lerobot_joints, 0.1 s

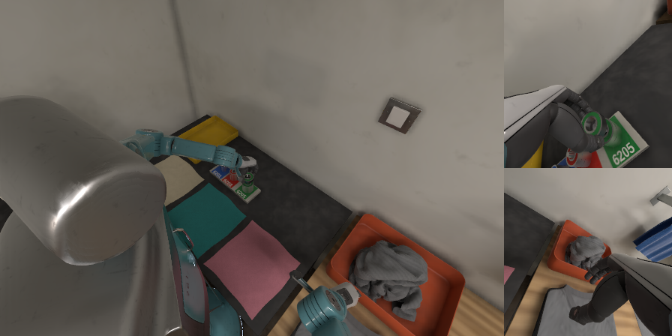R joints 101 43 -119 120 -140 64 -84, 470 -170 177, 0 0 -100, 100 0 0, 60, tips 15 9 124, 21 84 125, 4 84 125. L joints 10 59 -25 119 21 -74 67, 425 374 105, 0 0 -100, -91 -42 0, 44, tips 15 -16 124, 21 -75 125, 4 -74 126. Torso joints 377. Base. Camera 205 -214 903, 24 60 -76, 93 -36 1
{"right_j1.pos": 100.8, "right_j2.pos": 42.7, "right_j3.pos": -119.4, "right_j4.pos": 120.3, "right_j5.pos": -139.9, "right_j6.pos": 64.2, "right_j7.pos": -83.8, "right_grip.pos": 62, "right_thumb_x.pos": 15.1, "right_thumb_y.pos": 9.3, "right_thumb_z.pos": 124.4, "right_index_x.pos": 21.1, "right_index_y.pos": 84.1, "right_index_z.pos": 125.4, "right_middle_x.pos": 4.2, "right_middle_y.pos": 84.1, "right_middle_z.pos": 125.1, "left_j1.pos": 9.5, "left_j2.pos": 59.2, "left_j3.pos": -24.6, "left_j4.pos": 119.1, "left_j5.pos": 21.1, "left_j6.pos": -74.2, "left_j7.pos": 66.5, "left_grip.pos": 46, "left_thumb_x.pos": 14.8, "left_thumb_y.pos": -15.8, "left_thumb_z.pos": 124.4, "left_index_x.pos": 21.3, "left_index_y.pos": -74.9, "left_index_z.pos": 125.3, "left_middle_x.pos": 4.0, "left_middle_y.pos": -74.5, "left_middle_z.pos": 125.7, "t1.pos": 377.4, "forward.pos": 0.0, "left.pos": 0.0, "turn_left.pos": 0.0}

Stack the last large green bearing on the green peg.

{"right_j1.pos": 100.8, "right_j2.pos": 42.7, "right_j3.pos": -119.4, "right_j4.pos": 120.3, "right_j5.pos": -139.9, "right_j6.pos": 64.2, "right_j7.pos": -83.8, "right_grip.pos": 62, "right_thumb_x.pos": 14.8, "right_thumb_y.pos": 8.8, "right_thumb_z.pos": 124.2, "right_index_x.pos": 21.0, "right_index_y.pos": 83.8, "right_index_z.pos": 125.2, "right_middle_x.pos": 4.2, "right_middle_y.pos": 83.9, "right_middle_z.pos": 125.1, "left_j1.pos": 9.2, "left_j2.pos": 58.7, "left_j3.pos": -24.9, "left_j4.pos": 118.5, "left_j5.pos": 20.4, "left_j6.pos": -73.5, "left_j7.pos": 66.5, "left_grip.pos": 30, "left_thumb_x.pos": 16.2, "left_thumb_y.pos": -37.6, "left_thumb_z.pos": 120.3, "left_index_x.pos": 20.2, "left_index_y.pos": -60.7, "left_index_z.pos": 122.9, "left_middle_x.pos": 4.5, "left_middle_y.pos": -67.2, "left_middle_z.pos": 124.1, "t1.pos": 377.4, "forward.pos": 0.0, "left.pos": 0.1, "turn_left.pos": 0.0}
